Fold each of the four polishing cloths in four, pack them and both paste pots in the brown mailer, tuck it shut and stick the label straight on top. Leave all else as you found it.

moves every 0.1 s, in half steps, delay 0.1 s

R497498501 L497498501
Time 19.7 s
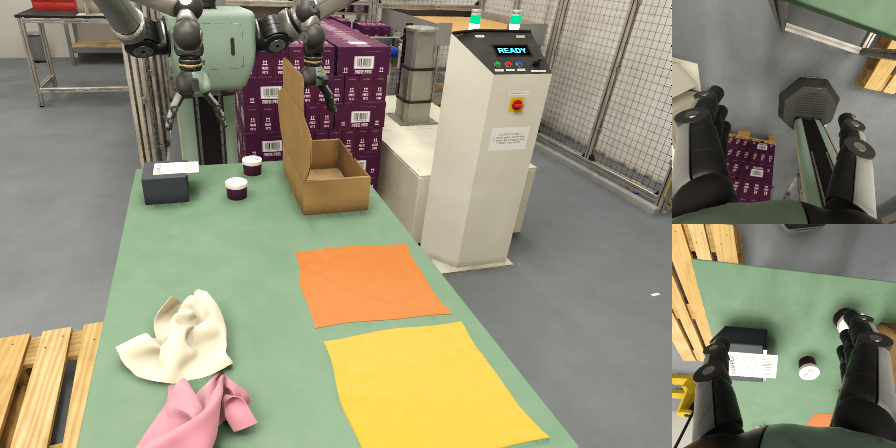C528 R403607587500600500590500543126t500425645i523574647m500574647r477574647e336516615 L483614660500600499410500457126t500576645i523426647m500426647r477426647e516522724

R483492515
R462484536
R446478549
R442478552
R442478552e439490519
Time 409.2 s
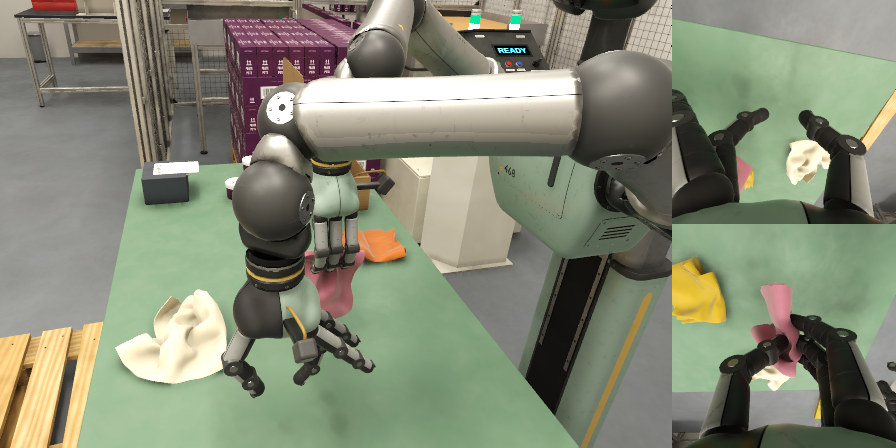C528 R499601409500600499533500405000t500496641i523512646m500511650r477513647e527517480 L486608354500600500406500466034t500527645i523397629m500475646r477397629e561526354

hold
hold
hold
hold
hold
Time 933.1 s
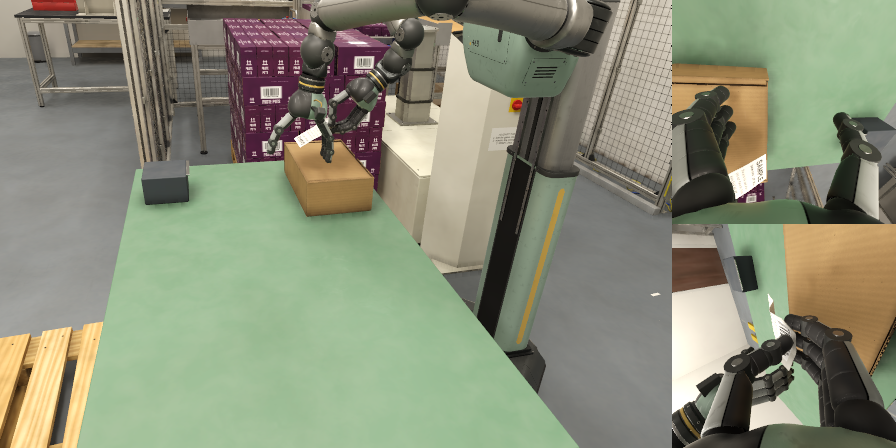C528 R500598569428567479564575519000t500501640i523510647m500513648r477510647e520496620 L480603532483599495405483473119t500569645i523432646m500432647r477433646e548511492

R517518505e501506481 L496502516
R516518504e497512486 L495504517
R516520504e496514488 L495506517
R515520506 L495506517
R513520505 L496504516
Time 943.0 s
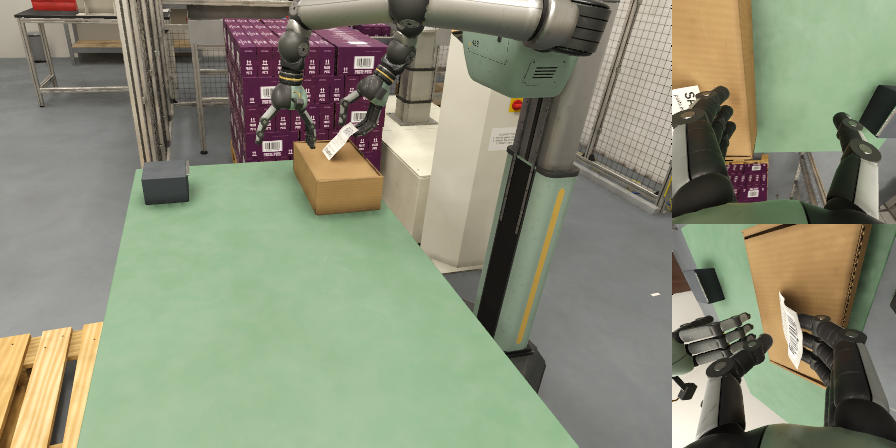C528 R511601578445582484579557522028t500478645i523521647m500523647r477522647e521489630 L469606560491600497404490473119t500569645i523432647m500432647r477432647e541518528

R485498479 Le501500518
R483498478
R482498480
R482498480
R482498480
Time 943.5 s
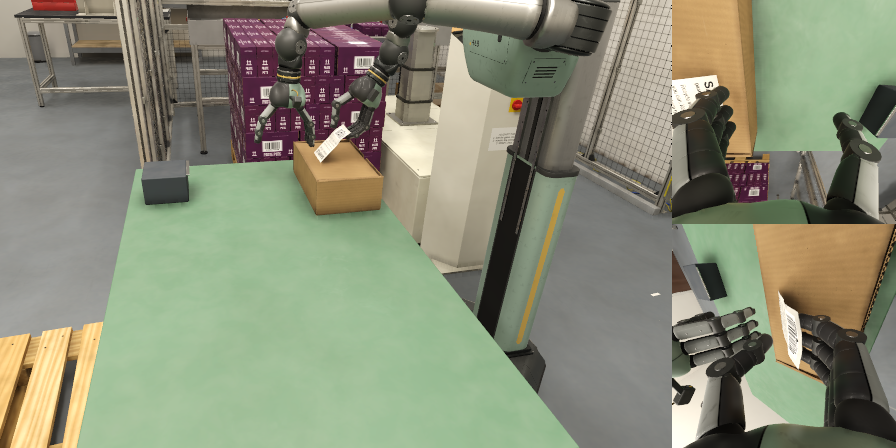C528 R505601573445582484579557523027t500478645i523521647m500522647r477522647e520490629 L469605560492600498404492473119t500569645i523432647m500432647r477432647e541517531

R485498483
R490498487
R495498491
R500500496
hold
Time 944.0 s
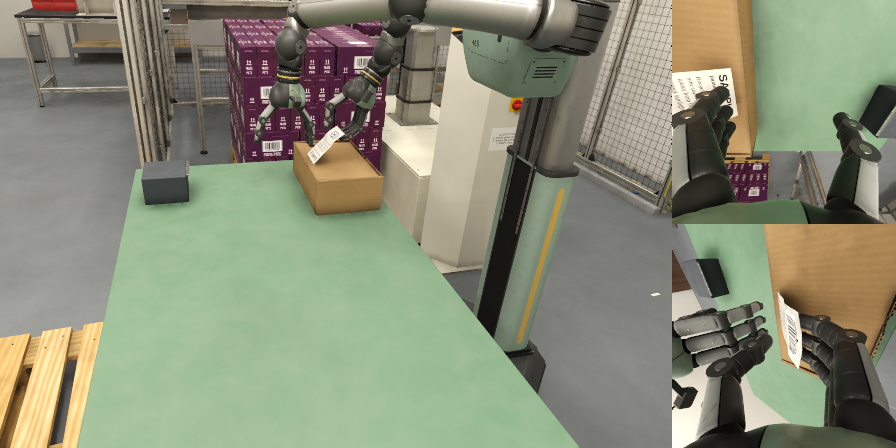C528 R502601569445582484579557523027t500478645i523521647m500522647r477522647e520491629 L469605560492600498404492473119t500569645i523432647m500432647r477432647e541517531

hold
R502498501m500501500
hold
hold
L505498498
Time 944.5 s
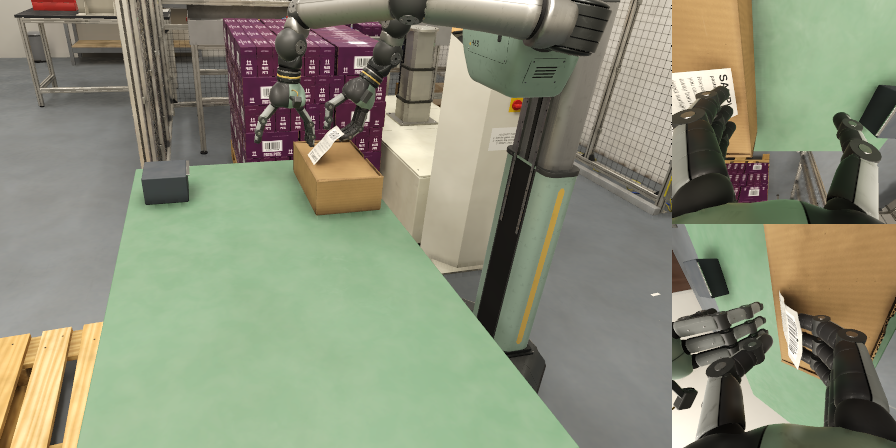C528 R502601569445582484579557523028t500478645i523521647m500523647r477522647e520491629 L469605560492600498404492473119t500569645i523432647m500432647r477432647e541517531

hold
hold
hold
Rt500510498i500506500m500507501r500506500
Ri500507501m500508502r500506501
Rt500510498i500507501m500508502r500506501
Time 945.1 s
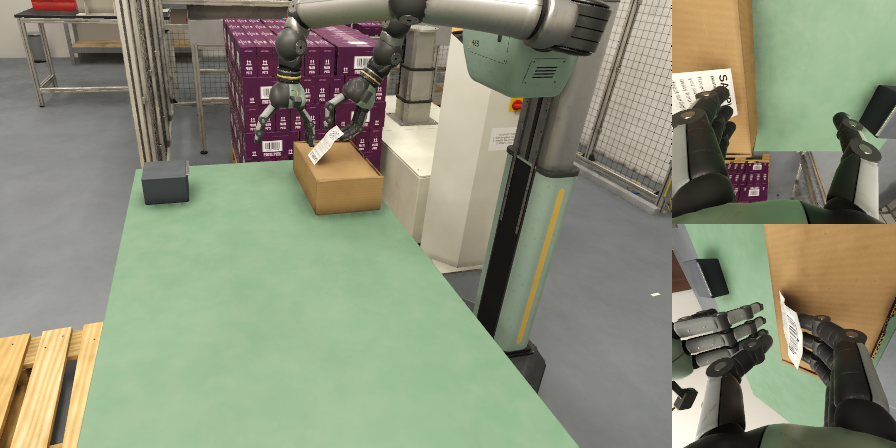C528 R502601569445582484579557522028t500479645i523522647m500524647r477522647e520491629 L469605560492600498404492473119t500569645i523432647m500432647r477432647e541517530

Rt500510498i500507501m500508501r500506501
Rt500509497i500506500m500506500r500505500
Rt500509497i500505500m500504499r500505500
Rt500509497i500505499m500503498r500505499
Rt500508498i500505500m500503499r500505500
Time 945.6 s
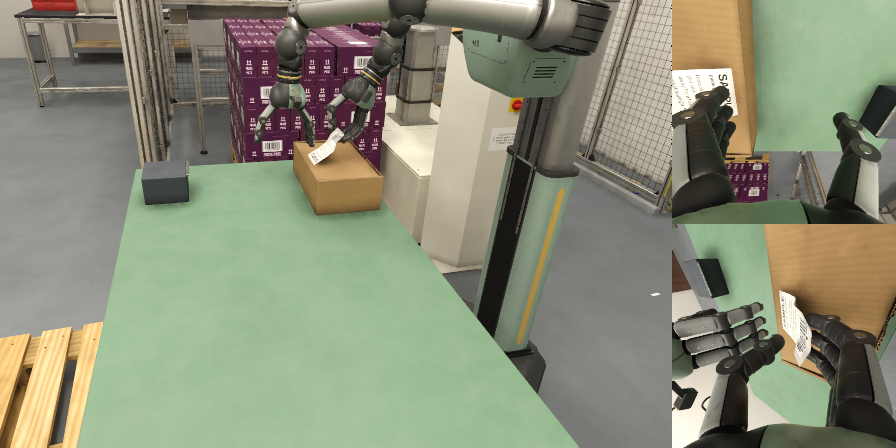C528 R502601569445582484579557522023t500494641i523533648m500535648r477532648e520491629 L469605560492600498404492473119t500569645i523432647m500432647r477432647e541517530

Ri500506500m500504499r500505500
Rt500503499i500506499m500505499r500506499
Ri500505499m500506499r500505499
Ri500505499m500507500r500505499
Ri500504500m500508500r500505500
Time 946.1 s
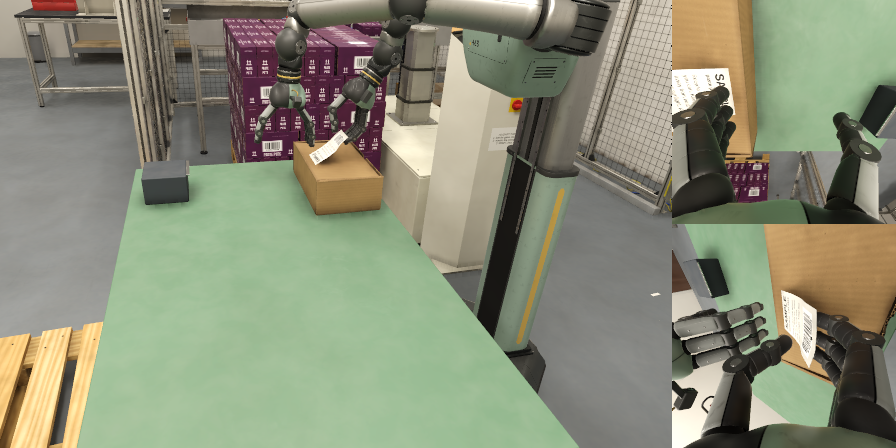C528 R502601569445582484579557522022t500500640i523540647m500540646r477539647e520491629 L469605560492600498404492473119t500569645i523432647m500432647r477432647e541517531

Rr500504500 L505498498
Rm500504500
Rm500499501
Rm500495501
Rm500493501
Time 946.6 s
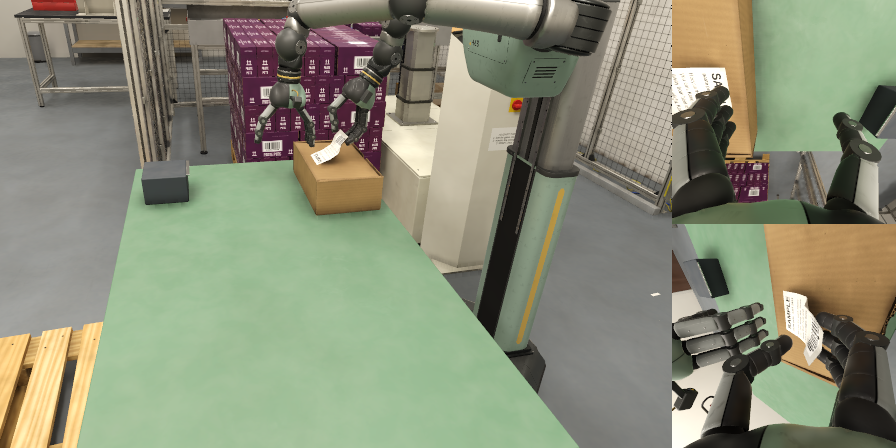C528 R502601569445582484579557523030t500500639i523544647m500548647r477544647e520491629 L469605560492600498404492473119t500569645i523432647m500432647r477432647e541517530

Rm500492500
Rm500493500
Rm500497499
Rm500501499
Rm500504499
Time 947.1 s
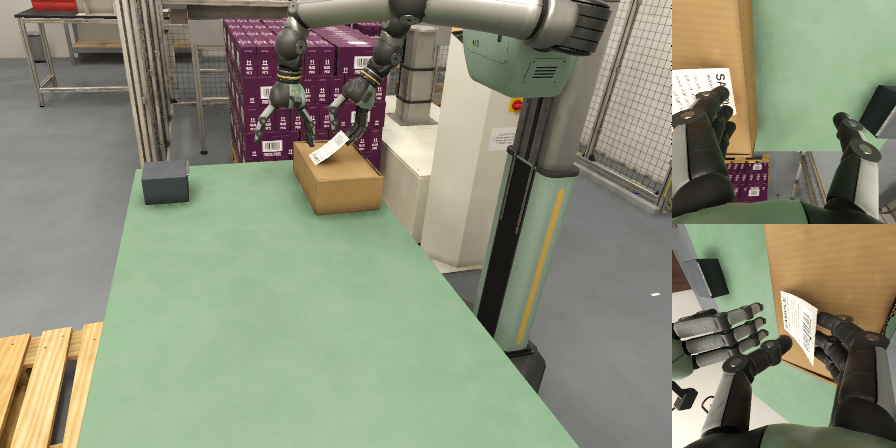C528 R502601569445582484579557522020t500500639i523544647m500538647r477544647e520491629 L469605560492600498404492473119t500569645i523432647m500432647r477432647e541517530

Rm500506500
Rm500507500
Rm500507500
Rm500506500
Rm500502500
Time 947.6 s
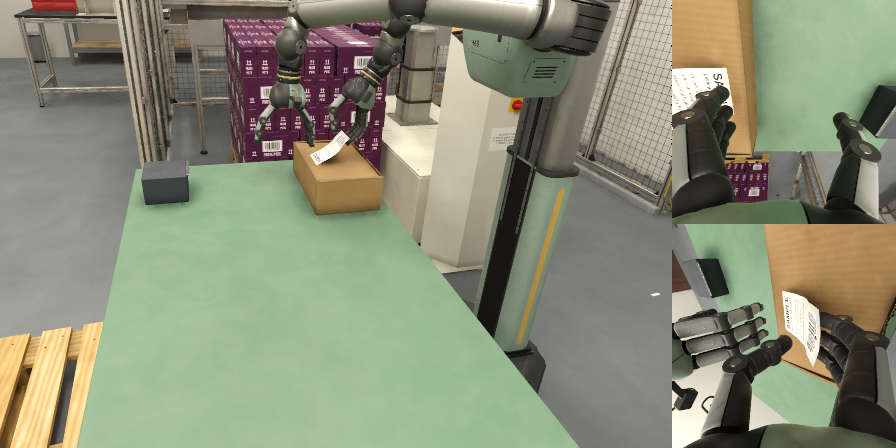C528 R502601569445582484579557522028t500500639i523544647m500547647r477544647e520491629 L469605560492600498404492473119t500569645i523432647m500432647r477432647e541517530

Rm500497501
Rm500493501
Rm500492500
Rm500492500
Rm500495499
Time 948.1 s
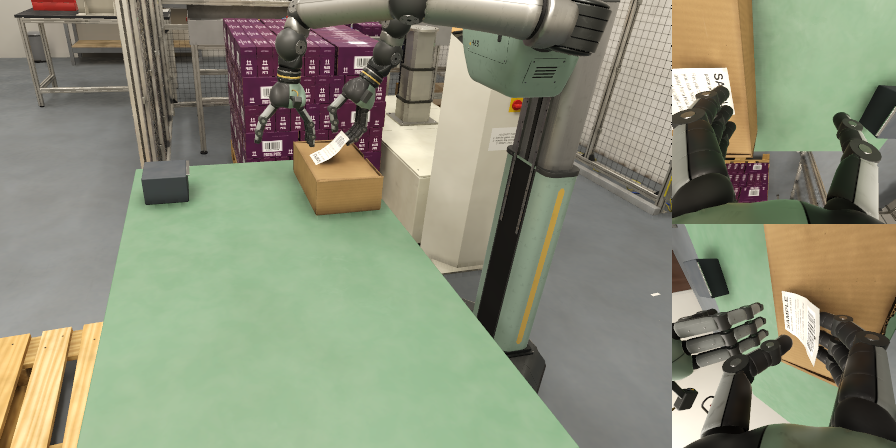C528 R502601569445582484579557522024t500500639i523544647m500543647r477544647e520491629 L469605560492600498404492473119t500569645i523432647m500432647r477432647e541517530

Rm500498499
Rm500503499
Rm500507500
Rm500508500
Rm500508500
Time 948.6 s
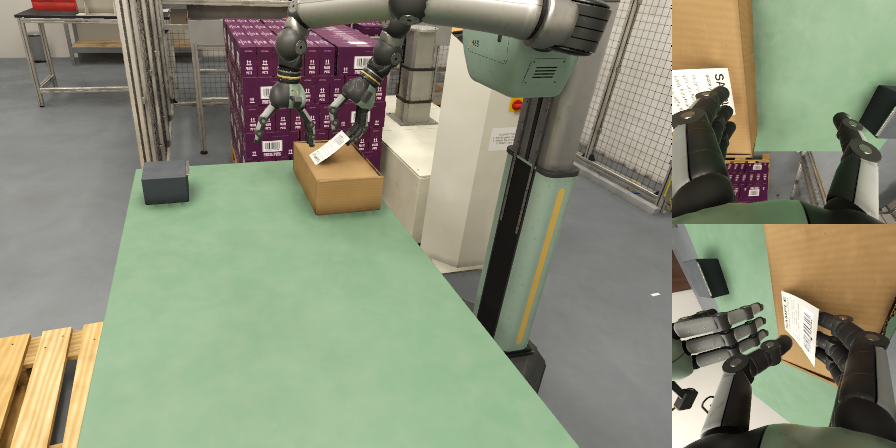C528 R502601569445582484579557522023t500500639i523544647m500541646r477544647e520491629 L469605560492600498404492473119t500569645i523432647m500432647r477432647e541517530

hold
Rm500502501
Rm500497501
Rm500495501
Rm500492500
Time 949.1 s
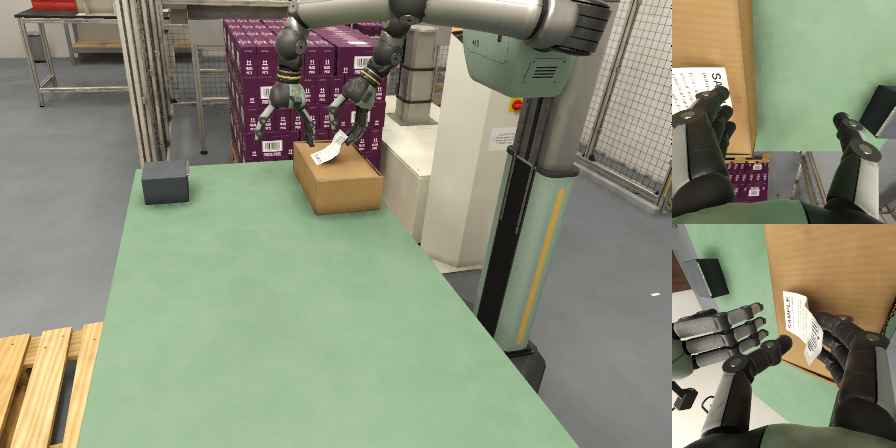C528 R502601569445582484579557522028t500500639i523544647m500546647r477544647e520491629 L469605560492600498404492473119t500569645i523432647m500432647r477432647e541517530

Rm500492500
hold
Rm500497499
Rm500502499
Rm500505499
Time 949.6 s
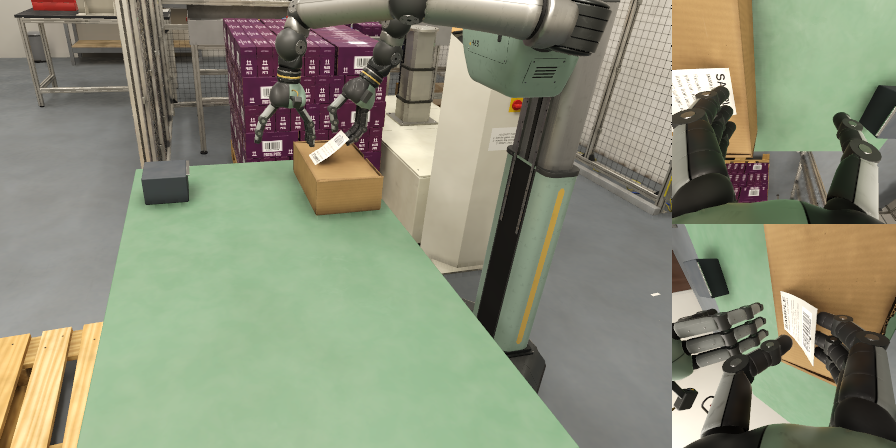C528 R502601569445582484579557522020t500500639i523544647m500538647r477544647e520491629 L469605560492600498404492473119t500569645i523432647m500432647r477432647e541517530

Rm500507500
Rm500508500
Rm500507500
Rm500504500
Rm500500501
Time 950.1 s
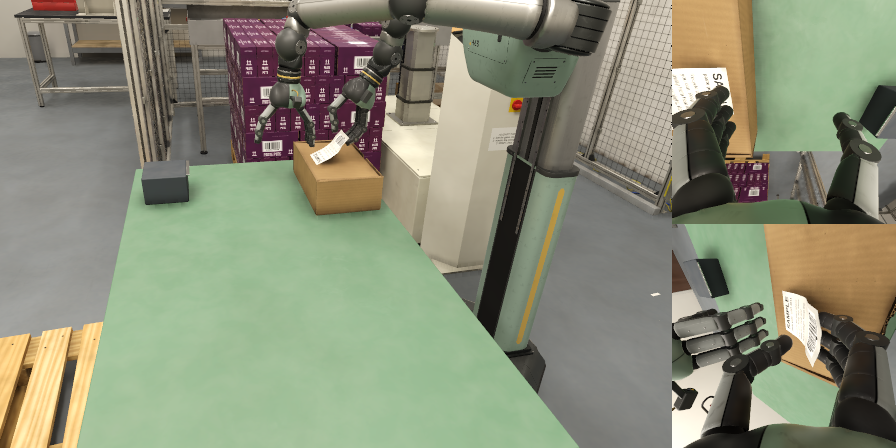C528 R502601569445582484579557522028t500500639i523544647m500546647r477544647e520491629 L469605560492600498404492473119t500569645i523432647m500432647r477432647e541517530

Rm500495501
Rm500494501
Rm500492500
Rm500493500
Rm500496499
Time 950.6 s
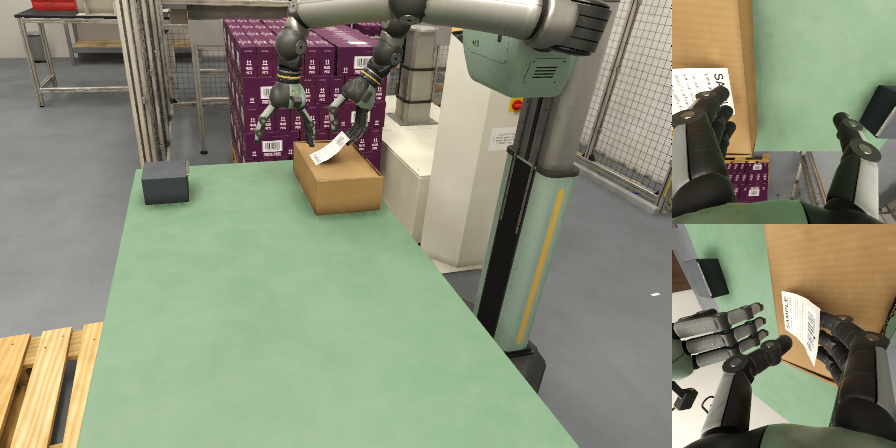C528 R502601569445582484579557522023t500500639i523544647m500541647r477544647e520491629 L469605560492600498404492473119t500569645i523432647m500432647r477432647e541517530

Rm500500499
Rm500504499
Rm500506500
Rm500508500
Rm500507500
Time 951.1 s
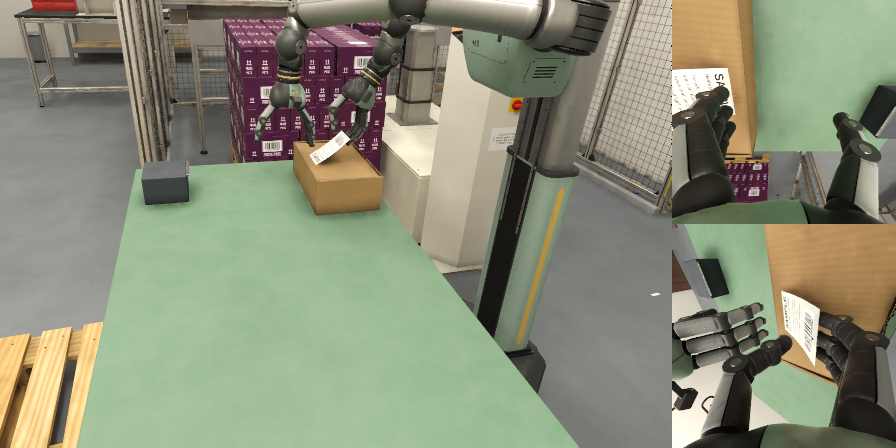C528 R502601569445582484579557522023t500500639i523544647m500542647r477544647e520491629 L469605560492600498404492473119t500569645i523432647m500432647r477432647e541517530

Rm500506500
Rm500501501
Rm500496501
Rm500493500
Rm500492500
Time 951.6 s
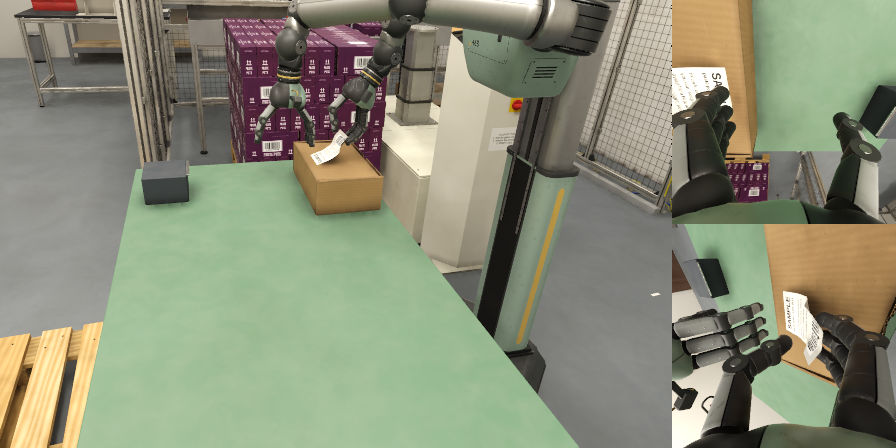C528 R502601569445582484579557522029t500500639i523544647m500547647r477544647e520491629 L469605560492600498404492473119t500569645i523432647m500432647r477432647e541517530

Rm500493500
Rm500494500
Rm500498499
Rm500503499
Rm500505499
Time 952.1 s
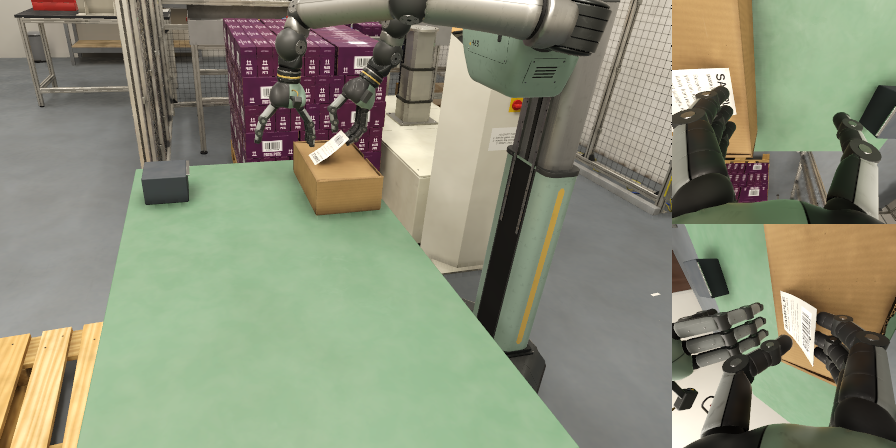C528 R502601569445582484579557522019t500500639i523544647m500538647r477544647e520491629 L469605560492600498404492473119t500569645i523432647m500432647r477432647e541517530

Rm500507500
Rm500508500
hold
hold
Rm500499501
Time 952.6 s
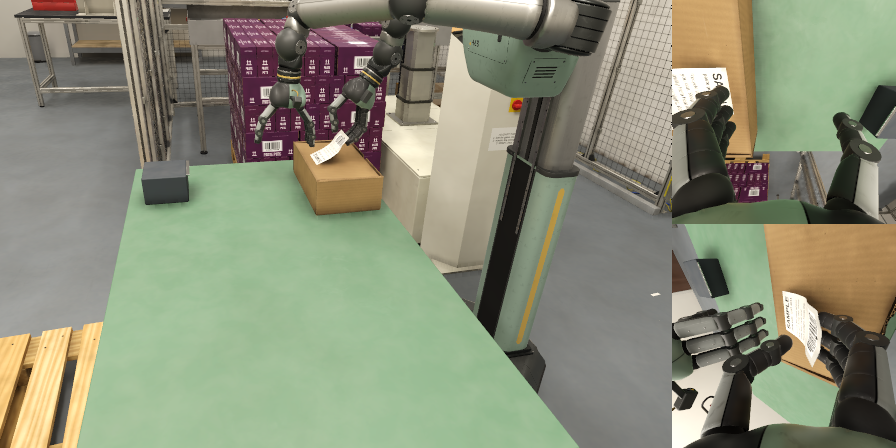C528 R502601569445582484579557522029t500500639i523544647m500547647r477544647e520491629 L469605560492600498404492473119t500569645i523432647m500432647r477432647e541517530

Rm500495501
hold
Rm500493500
Rm500493500
Rm500495499
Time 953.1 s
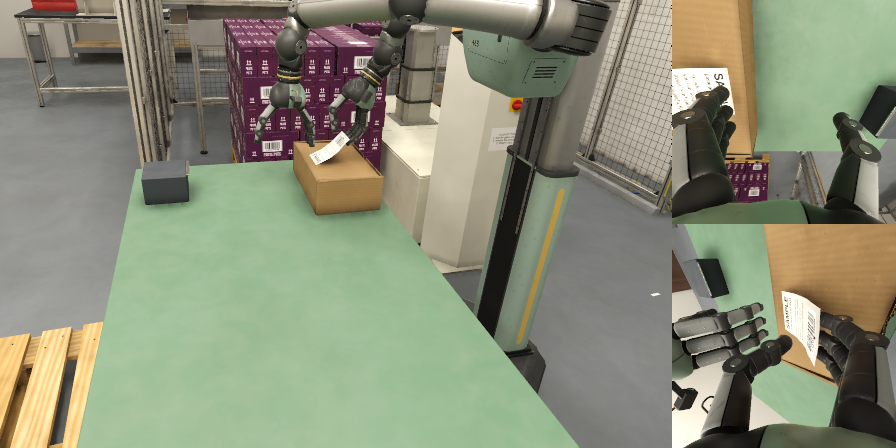C528 R502601569445582484579557522024t500500639i523544647m500543647r477544647e520491629 L469605560492600498404492473119t500569645i523432647m500432647r477432647e541517530

Rm500499499
Rm500504499
Rm500507500
Rm500508500
Rm500507500
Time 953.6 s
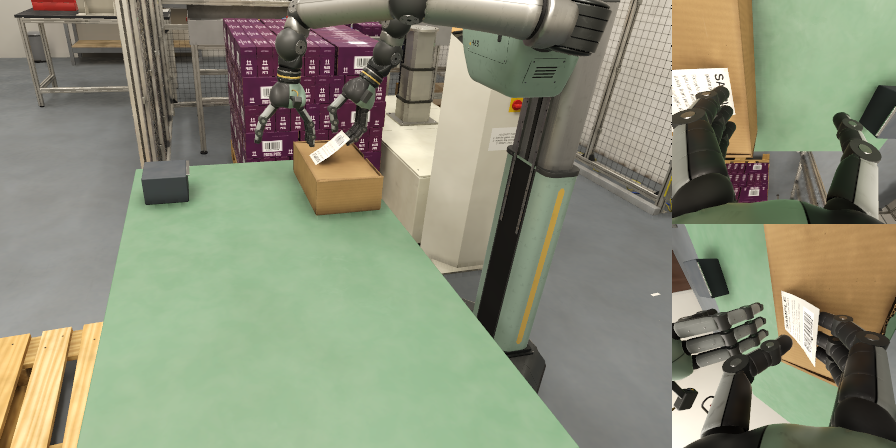C528 R502601569445582484579557522025t500500639i523544647m500543647r477544647e520491629 L469605560492600498404492473119t500569645i523432647m500432647r477432647e541517530

Rm500505500
Rm500501501
Rm500497501
Rm500494501
Rm500492500
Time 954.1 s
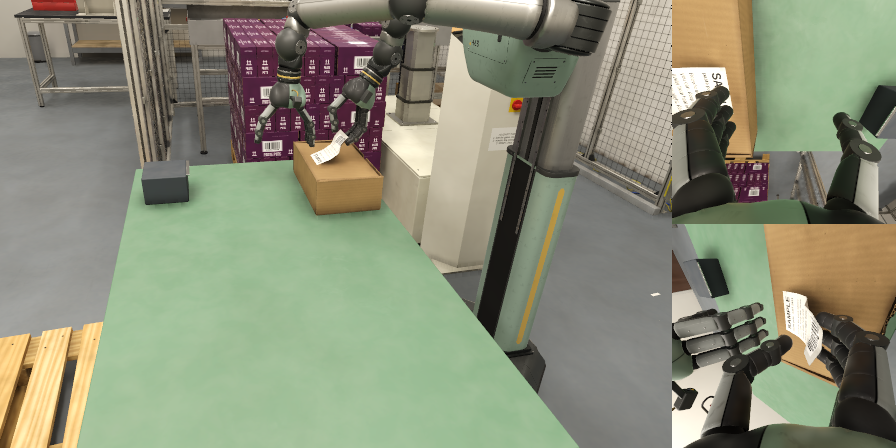C528 R502601569445582484579557522029t500500639i523544647m500547647r477544647e520491629 L469605560492600498404492473119t500569645i523432647m500432647r477432647e541517530

Rm500492500
Rm500495499
Rm500499499
Rm500504499
Rm500506500
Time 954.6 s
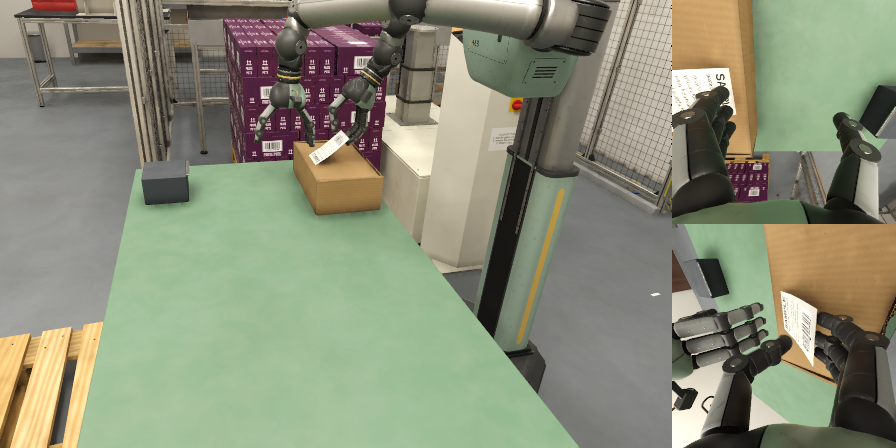C528 R502601569445582484579557522020t500500639i523544647m500538647r477544647e520491629 L469605560492600498404492473119t500569645i523432647m500432647r477432647e541517530

Rm500508500
Rm500507500
Rm500506500
Rm500502501
Rm500497501
